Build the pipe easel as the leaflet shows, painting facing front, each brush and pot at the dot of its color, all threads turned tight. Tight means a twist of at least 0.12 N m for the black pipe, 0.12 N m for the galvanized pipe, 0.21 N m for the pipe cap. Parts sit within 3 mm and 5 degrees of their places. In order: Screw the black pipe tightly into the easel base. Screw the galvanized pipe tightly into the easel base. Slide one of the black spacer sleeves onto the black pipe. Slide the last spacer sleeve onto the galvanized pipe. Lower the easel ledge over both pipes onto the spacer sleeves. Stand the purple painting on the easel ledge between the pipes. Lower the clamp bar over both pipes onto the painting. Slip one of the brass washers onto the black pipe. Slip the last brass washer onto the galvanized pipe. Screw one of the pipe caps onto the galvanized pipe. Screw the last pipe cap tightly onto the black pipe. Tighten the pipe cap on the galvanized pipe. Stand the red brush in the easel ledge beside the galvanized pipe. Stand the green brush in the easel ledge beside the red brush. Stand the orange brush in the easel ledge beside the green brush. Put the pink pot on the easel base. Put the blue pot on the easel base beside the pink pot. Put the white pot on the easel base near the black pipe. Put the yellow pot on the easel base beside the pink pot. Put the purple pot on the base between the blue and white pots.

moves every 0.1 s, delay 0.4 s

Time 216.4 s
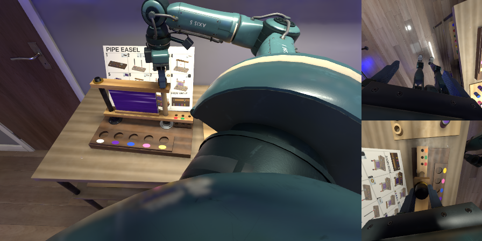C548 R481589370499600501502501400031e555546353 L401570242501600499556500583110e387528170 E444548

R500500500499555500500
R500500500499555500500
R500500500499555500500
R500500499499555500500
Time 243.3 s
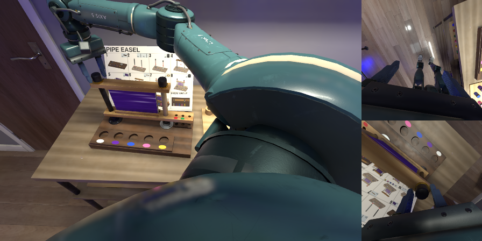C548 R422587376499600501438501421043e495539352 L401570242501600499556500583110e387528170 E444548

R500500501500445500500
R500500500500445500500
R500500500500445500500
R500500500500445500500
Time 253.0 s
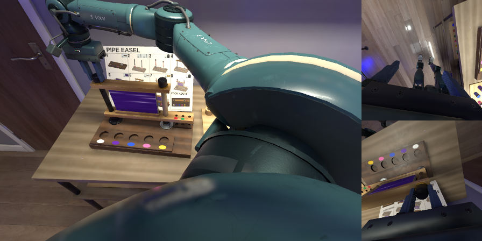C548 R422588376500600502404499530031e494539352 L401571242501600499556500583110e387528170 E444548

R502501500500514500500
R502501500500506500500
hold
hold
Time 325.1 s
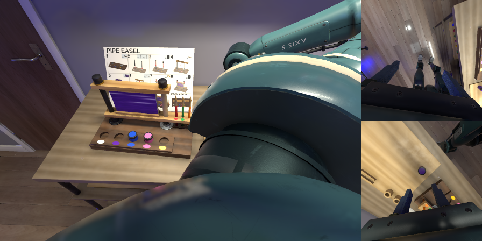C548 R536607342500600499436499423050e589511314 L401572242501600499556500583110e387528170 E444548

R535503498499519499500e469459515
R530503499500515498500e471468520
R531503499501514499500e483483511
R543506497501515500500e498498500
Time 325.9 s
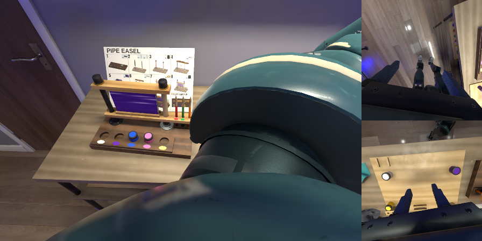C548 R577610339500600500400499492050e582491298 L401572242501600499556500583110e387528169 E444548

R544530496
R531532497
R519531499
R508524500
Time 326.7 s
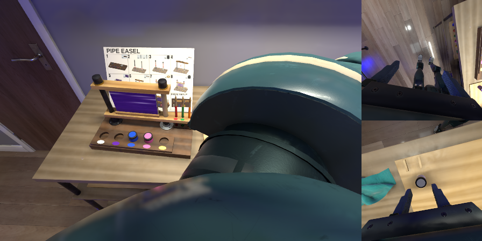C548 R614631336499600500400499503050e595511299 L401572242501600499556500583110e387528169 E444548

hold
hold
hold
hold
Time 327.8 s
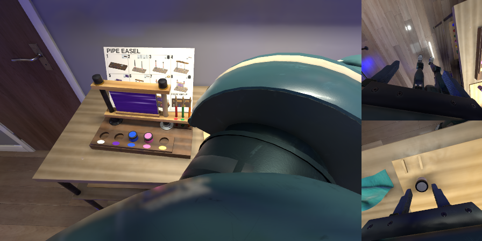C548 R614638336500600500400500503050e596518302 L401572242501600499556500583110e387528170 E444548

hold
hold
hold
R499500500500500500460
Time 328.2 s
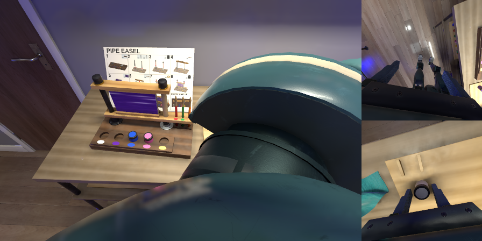C548 R614646336501600500400501503050e597524305 L401572242501600499556500583110e387528169 E444548

R500500500500500500460
R500500500500499500460
R500500500500500500461
hold
hold
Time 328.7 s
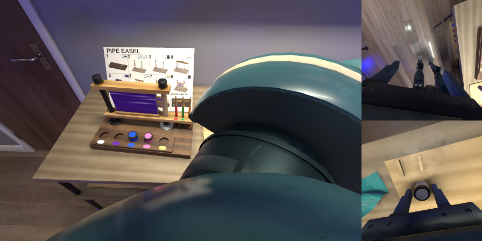C548 R614647336501600500400501503048e597524306 L401572242501600499556500583110e387528170 E444548

hold
hold
R500488500500498500500
R497476500500494500500
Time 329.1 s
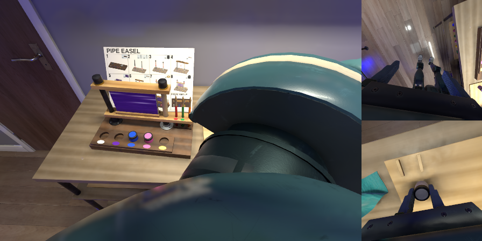C548 R614647336501600500400501503035e597524306 L401572242501600499556500583110e387528170 E444548

R481468501499482500500
R463466503499470500500e488465496
R450473504500462500500e485468501
R444481505500457501500e483475510
R442488505499454501500e482481517
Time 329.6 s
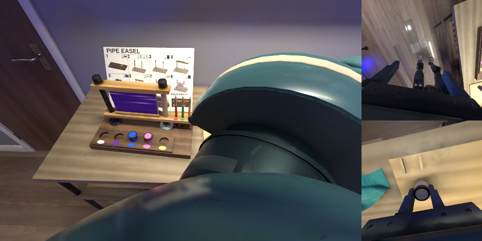C548 R613640336501600499400501495035e596520304 L401572242500600499556500583110e387528170 E444548

R443492505499453501500
R445495505500453501500
R446496504500452501500
R448497504499453501500e490501517
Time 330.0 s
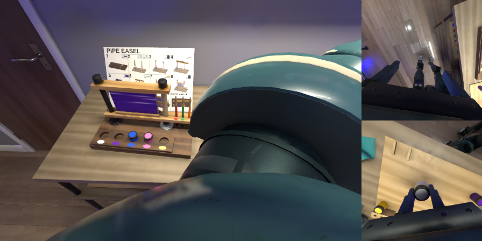C548 R591629338501600499420501439035e589505306 L401572242500600499556500583110e387528170 E444548

R447498504499452501500e495506515
R449499504500453501500e495510517
R448500504500453501500
R447500504500453501500
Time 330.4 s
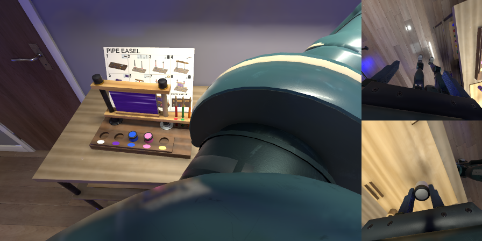C548 R567626340501600499481499402035e581500316 L401572242500600499556500583110e387528170 E444548

R446500504500453501500
R444500505500453501500
R442500505500454500500
R440500505500456500500
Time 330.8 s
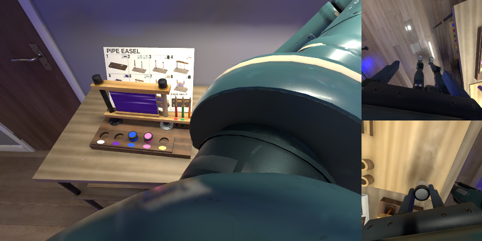C548 R544626342500600499551499414035e578504324 L401572242500600499556500583110e387528170 E444548

R439500506500459501500
R437500506500467501500
R437500505500477500500
R436500505500487500500e462574518
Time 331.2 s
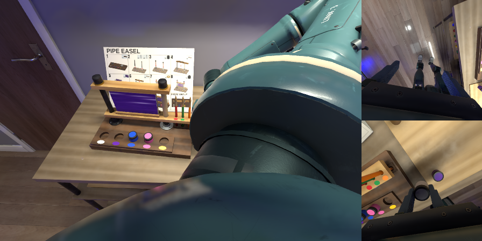C548 R518626344500600499595500469035e574517336 L401572242500600499556500583110e387528170 E444548

R436501504e452566513
R436500504e445554509
R437500504
R438500505
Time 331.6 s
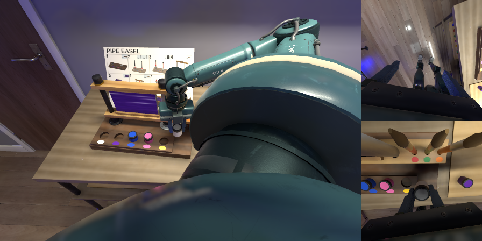C548 R490626346500600499599500512035e565545348 L401572242500600499556500583110e387528169 E444548

R438501505
R437501505
R437501504
R440503504
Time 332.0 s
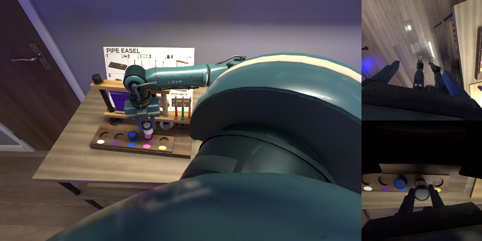C548 R462625348501600499599500514035e541569352 L401572242500600499556500583110e387528170 E444548

R444506505
R455512504
R469518503
R483519502
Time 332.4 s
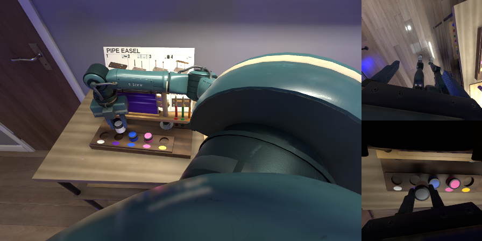C548 R435625350501600499599499515035e513576350 L401572242500600499556500583110e387528170 E444548

R494515502
R499509501
hold
hold
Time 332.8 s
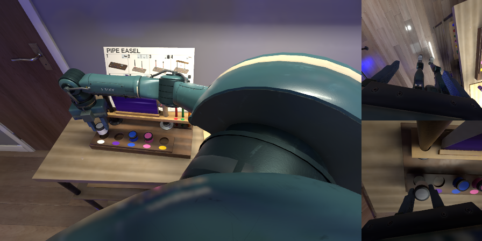C548 R417630351501600499599499515035e493576343 L401572242500600499556500583110e387528170 E444548

hold
hold
hold
hold
R500501501
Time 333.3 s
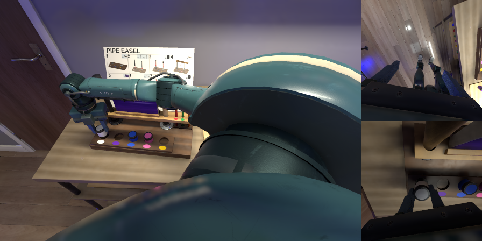C548 R416633351501600500599500515035e491577342 L401572242501600499556500583110e387528170 E444548

R500503501
R500505501500499501500
R500505501
R501505501501500500500
R500505500
R500505500
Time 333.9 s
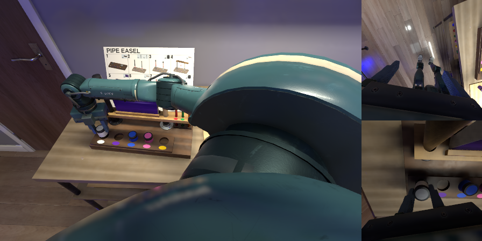C548 R416634352500600499599500515035e492577341 L401572242501600499556500583110e387528170 E444548

R500505500
R500505500
R500505500
R500505500
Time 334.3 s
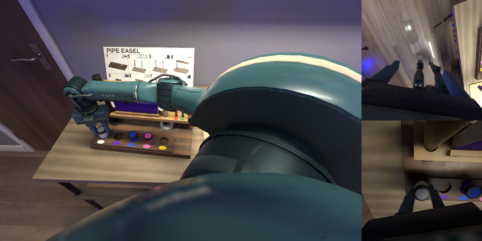C548 R416637352500600500599500515035e492578341 L401572242501600499556500583110e387528170 E444548

R500505500
R500503500
hold
hold
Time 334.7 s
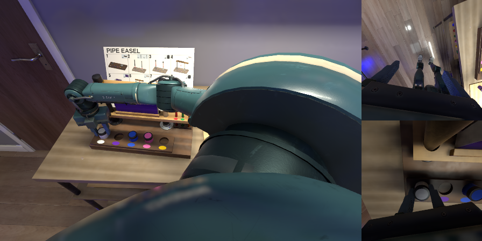C548 R417639352500600500599500515035e492578341 L401572242501600499556500583110e387528170 E444548

R500501500500500500515
hold
hold
hold
R500500500
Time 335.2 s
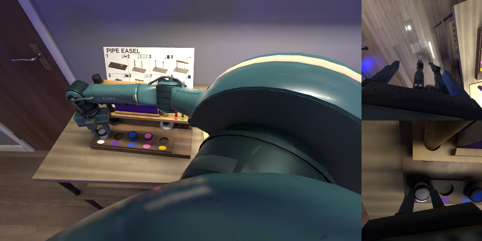C548 R416640352500600500599500515035e491579340 L401572242501600499556500583110e387528170 E444548

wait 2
R500489500
R500476500
R501462501500506500500
R502453500500513500500e502487508
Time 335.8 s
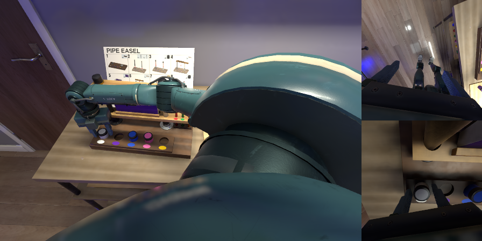C548 R417640352500600500599500515050e492579340 L401572242501600499556500583110e387528170 E444548

R506444501500520500500e504486509
R511441502500526500500e506483511
R518443502499530500500e513474517
R526444503499533499500e521463522
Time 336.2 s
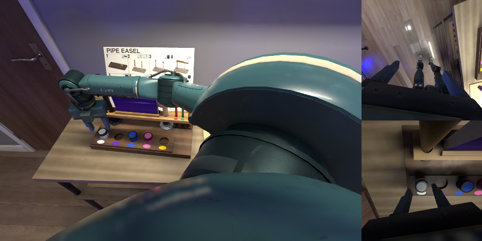C548 R417628352500600501600500509050e492576343 L401572242501600499556500583110e387528170 E444548

R535451505499536499500e531461523
R542456506499538500500e540461521
R548464506499539499500e546469516
R553470507499540499500
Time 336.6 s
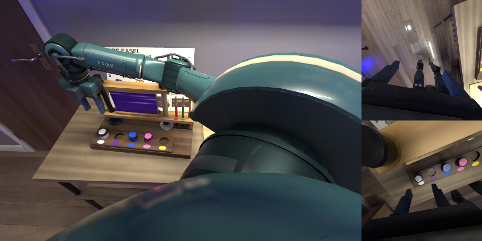C548 R423603353499600501595501468050e496567348 L401572242501600499556500583110e387528170 E444548

R556476508499542499500
R557481509499543500500
R560486509499543500500
R561490508499543499500
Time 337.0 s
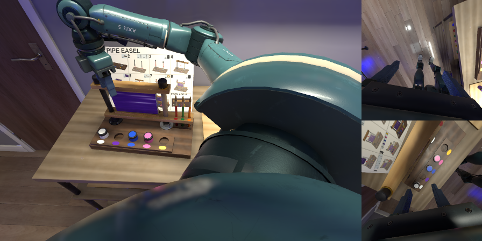C548 R442584356499600501562501421050e513551357 L401572242501600499556500583110e387528170 E444548

R562493508499543499500
R562496509499543499500
R561499509499542500500
R563500509499541500500
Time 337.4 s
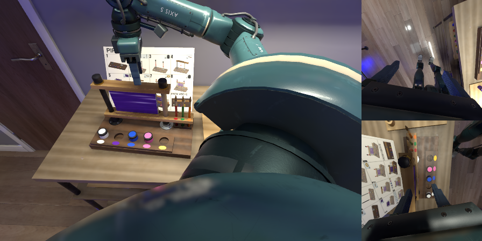C548 R468576360499600500502500400050e536547358 L401572242501600499556500583110e387528170 E444548

R562499509499539499500
R561500509500538499500
R561500509500536499500
R561500508500533500500e534489458
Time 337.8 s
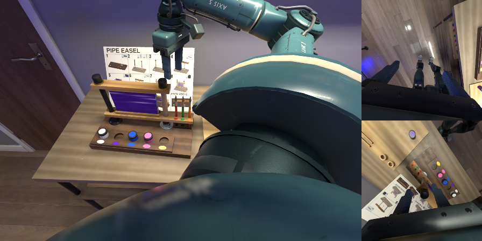C548 R495574364499600500441499419050e563541349 L401572242501600499556500583110e387528169 E444548

R562500509500531500500e529490458
R561500509500527500500e522491462
R561500509500520499500e517496467
R560501508500513499500
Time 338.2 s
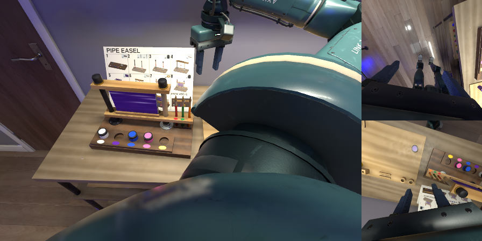C548 R522575368499600500407499464050e584533331 L401572242501600499556500583110e387528170 E444548

R560502508
R561504509
R560507509
R559510509e504504489
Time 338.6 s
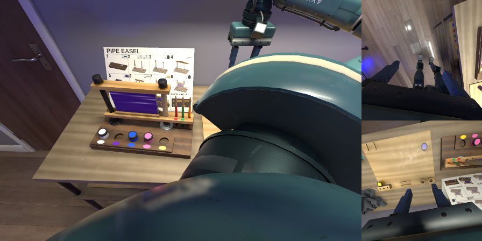C548 R550575372499600500400499500050e595530314 L401572242501600499556500583110e387528170 E444548

R558514509e503507494
R558519509e502509497
R555524508
R552530508
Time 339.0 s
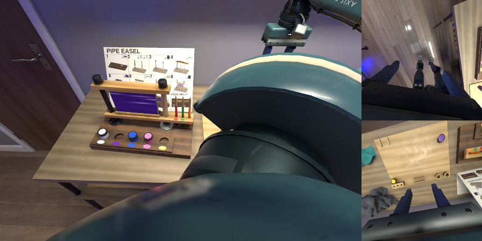C548 R577578375499600500400499503050e599529304 L401572242501600499556500583110e387528170 E444548

R547537508
R542543508
R535548507
R528553506e494527517 Le500500501
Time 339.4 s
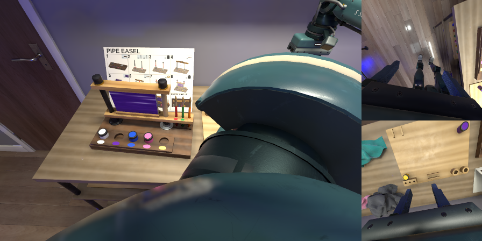C548 R602587379499600499400499503050e600533303 L401572242501600499556500583110e387528170 E444548

R519554504e493529515
R512551504e491526514
R506543503e492522514
R503532503e492520509
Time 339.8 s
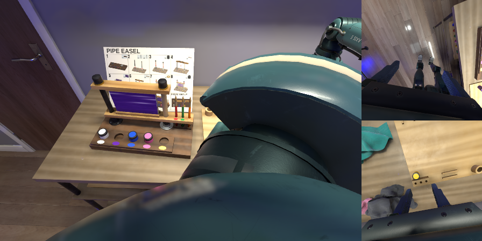C548 R620607381499600499400499503050e598540309 L401572242501600499556500583110e387528170 E444548

R501524502e493518505
R500518501
R500510500
hold
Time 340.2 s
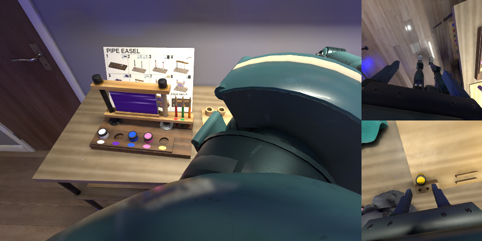C548 R625627382500600499400500502050e595552315 L401572242501600499556500583110e387528169 E444548

R500500500
hold
hold
hold
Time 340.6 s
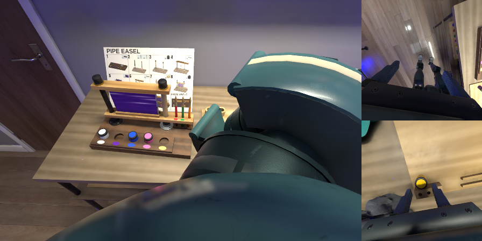C548 R625634382500600500400500502050e592558317 L401572242501600499556500583110e387528169 E444548

hold
R500508498500501500500
R500517497
R501523498
R500522499
R500517500
R500511500
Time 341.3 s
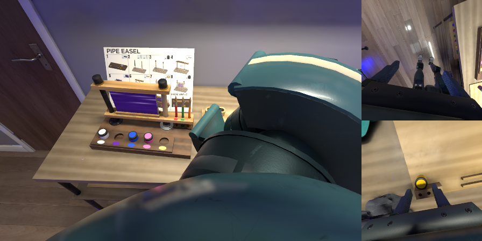C548 R625635382500600500400500503050e592559318 L401572242501600499556500583110e387528170 E444548

R500506500
hold
hold
hold
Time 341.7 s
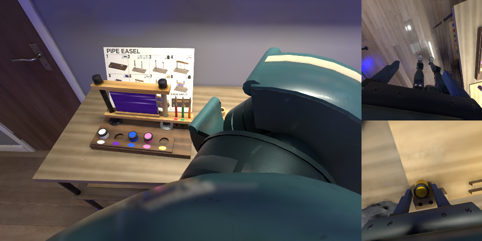C548 R625644382500600500400500503050e589564320 L401572242501600499556500583110e387528169 E444548

R500500500500500500460
R500500500500500500460
R500500500500500500460
R500500500500500500463
hold
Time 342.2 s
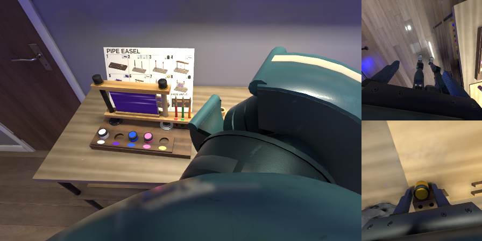C548 R625646382500600500400500503050e588565321 L401572242501600499556500583110e387528170 E444548

hold
hold
hold
R499490499500499500500
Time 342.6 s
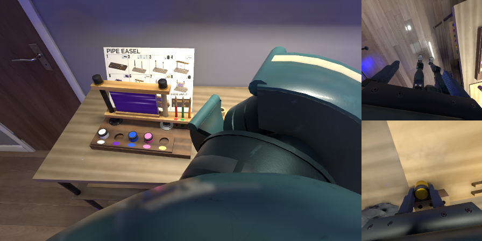C548 R625646382500600500400500503035e588565321 L401572242501600499556500583110e387528170 E444548

R495480498500497500500
R484480492500490500500
R473485486500484500500
R466488482500479500500e518485468
R457490478500472501500e515487468
R449492474499465501500e511488469
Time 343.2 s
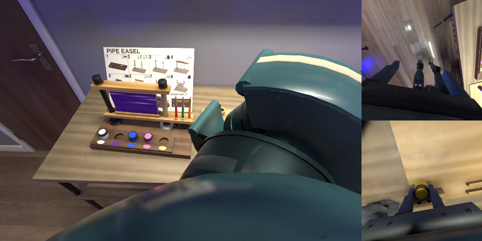C548 R623641381501600500400501499035e591562318 L401572242501600499556500583110e387528169 E444548

R446494472499459501500e508486476
R445496473500456501500e505472487
R446497473500456501500e502463498
R444497472499455501500e499462506
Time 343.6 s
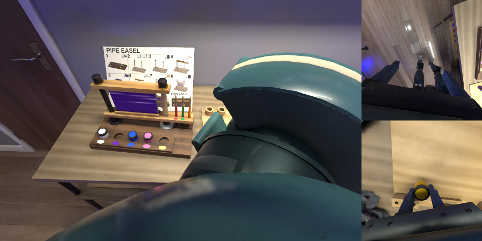C548 R607635372501600500407501463035e599553303 L401572242501600499556500583110e387528170 E444548

R443498473499455501500e496472511
R444498476499457501500e496485512
R442498478499459500500e495493517
R443497481500463500500e493499522
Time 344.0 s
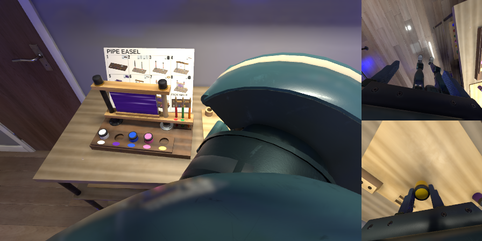C548 R583634360501600500450501414035e602542297 L401573242500600499556500583110e387528170 E444548

R441497483500468501500e491504527
R441497486500476501500e486508535
R440497489500487500500e482511542
R440496492e476514546
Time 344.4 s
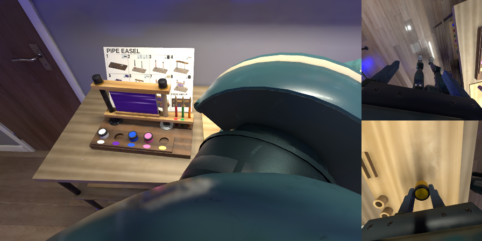C548 R558633350501600500511500401035e600534303 L401572242500600499556500583110e387528170 E444548

R441496497e469516548
R440496500
R439497503
R440498504
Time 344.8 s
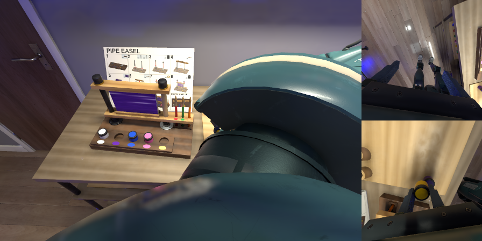C548 R532631344501600501540500408035e594537318 L401572242500600499556500583110e387528170 E444548

R443499505
R448501504
R457505503
R468508503e466502514
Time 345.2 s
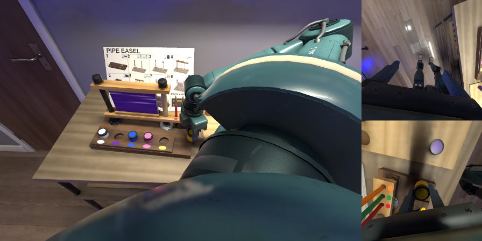C548 R505629344501600501540500408035e577543340 L401572242500600499556500583110e387528170 E444548

R480509502e478501508
R491509501e488501504
hold
hold
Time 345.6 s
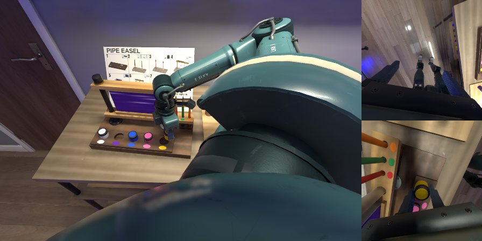C548 R484631346501600501539500408035e555546353 L401572242500600499556500583110e387528170 E444548

hold
R500500500
hold
hold
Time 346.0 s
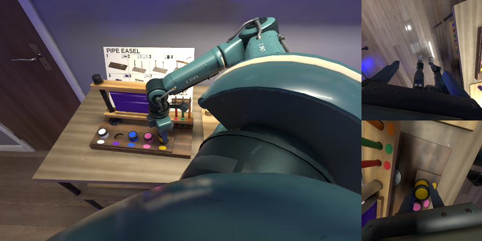C548 R480634346500600501539501408035e548547355 L401572242501600499556500583110e387528170 E444548

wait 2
R500502499
R500504499
R500505499
R500505499499500500500
R500505499
R501505499
R501505500
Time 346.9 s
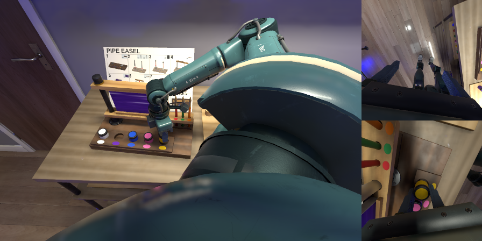C548 R480635346500600501540501408035e547547355 L401572242501600499556500583110e387528170 E444548

R500505500
R499505500
R500505500
R500505500
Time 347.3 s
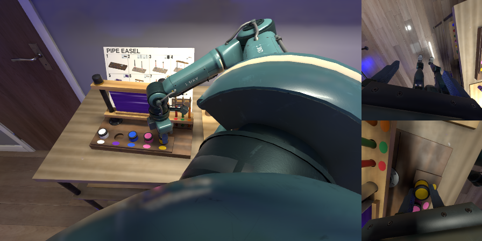C548 R480637346501600500540500408035e547547356 L401572242501600499556500583110e387528170 E444548

R500505500
hold
hold
R500501500500500500515
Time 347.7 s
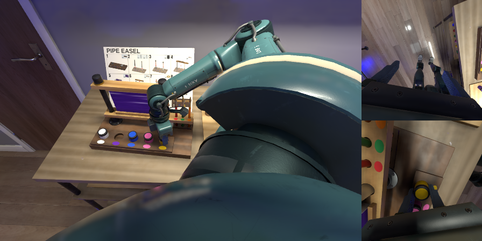C548 R480639346500600500540500408035e546548356 L401572242501600499556500583110e387528170 E444548

hold
hold
hold
hold
